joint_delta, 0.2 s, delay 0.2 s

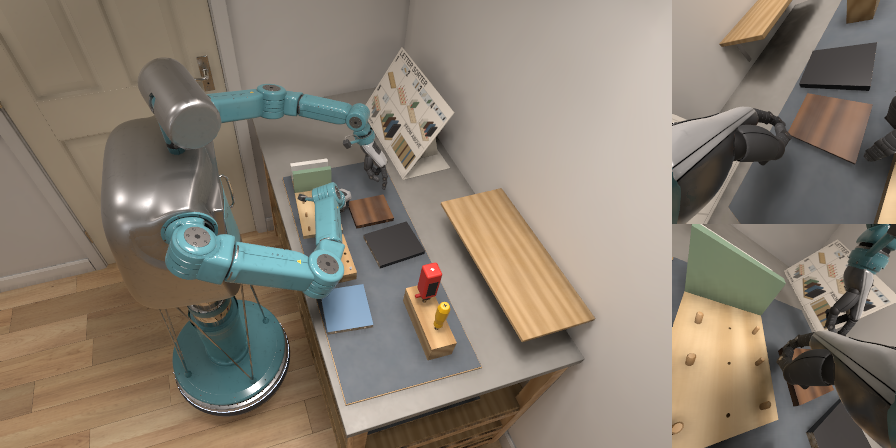R joints 70 14 -88 91 42 -57 40, 475 67 48, 0 0 -100, 70 71 0, 0, tips 33 78 94, 29 110 121, 5 40 64. L joints 77 28 -74 60 80 -64 1, 603 174 81, -29 0 -96, -83 50 25, 0, tips 33 -78 95, 29 -110 122, 5 -40 64. Torso joints 324. Base. Camera 207 -889 1219, 16 61 -78, 97 -26 0

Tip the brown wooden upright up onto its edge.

R494499498496493504500500t500500501m500500500 L495432507367512512428500t500500500i500500500m500500500 B500500500
